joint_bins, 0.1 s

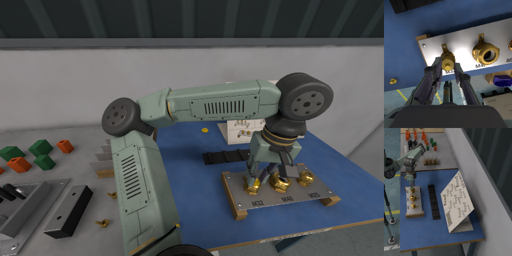R joints -24 112 57 126 53 101 81, 436 -227 991, 0 0 -100, -22 -98 0, 26. Torso joints 577. Base. Camera 243 -11 1323, 81 -11 -58, -13 -99 0

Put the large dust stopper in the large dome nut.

127 127 127 123 129 132 132 55 128 128 128 128
